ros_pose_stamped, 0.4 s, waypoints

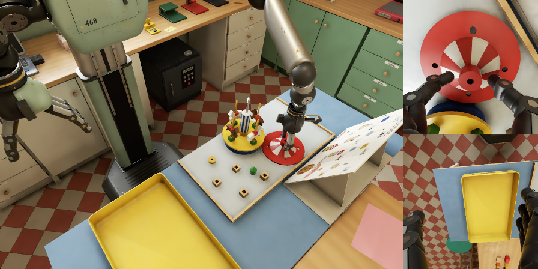R 425 -298 397, 0 0 -100, 0 100 0, 126, tips 0 -75 145, 23 74 147, 0 74 147, -23 74 147. L 623 373 55, 0 0 -100, 70 -72 0, 46, tips 0 33 145, 23 -102 129, 0 -31 146, -23 -99 132. Base. Camera 913 -256 811, -52 40 -76, 62 78 -2
right_pose: {position: {x: 0.4251, y: -0.2977, z: 0.3967}, orientation: {x: 0.000, y: -1.000, z: 0.000, w: 0.001}}
right_gripper: {position: 0.1261}
right_thumb: {thumb_x: 0.0000, thumb_y: -0.0753, thumb_z: 0.1451}
right_index: {index_x: 0.0230, index_y: 0.0737, index_z: 0.1467}
right_middle: {middle_x: 0.0000, middle_y: 0.0737, middle_z: 0.1467}
right_ring: {ring_x: -0.0230, ring_y: 0.0737, ring_z: 0.1467}
left_pose: {position: {x: 0.6226, y: 0.3734, z: 0.0547}, orientation: {x: 0.926, y: 0.377, z: 0.001, w: 0.001}}
left_gripper: {position: 0.0457}
left_thumb: {thumb_x: 0.0000, thumb_y: 0.0327, thumb_z: 0.1452}
left_index: {index_x: 0.0230, index_y: -0.1022, index_z: 0.1291}
left_middle: {middle_x: 0.0000, middle_y: -0.0307, middle_z: 0.1465}
left_ring: {ring_x: -0.0230, ring_y: -0.0995, ring_z: 0.1320}
base: {forward: 0.0000, left: 0.0000, turn_left: 0.000}

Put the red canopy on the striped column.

right_pose: {position: {x: 0.4250, y: -0.2976, z: 0.3968}, orientation: {x: 0.000, y: -1.000, z: 0.000, w: 0.001}}
right_index: {index_x: 0.0230, index_y: 0.0736, index_z: 0.1468}
right_middle: {middle_x: 0.0000, middle_y: 0.0736, middle_z: 0.1468}
right_ring: {ring_x: -0.0230, ring_y: 0.0736, ring_z: 0.1467}
left_pose: {position: {x: 0.6228, y: 0.3735, z: 0.0549}, orientation: {x: 0.926, y: 0.377, z: 0.001, w: 0.001}}
left_gripper: {position: 0.0298}
left_thumb: {thumb_x: 0.0000, thumb_y: 0.0237, thumb_z: 0.1452}
left_middle: {middle_x: 0.0000, middle_y: -0.0224, middle_z: 0.1464}
left_ring: {ring_x: -0.0230, ring_y: -0.1025, ring_z: 0.1293}
base: {forward: 0.0002, left: 0.0002, turn_left: 0.000}
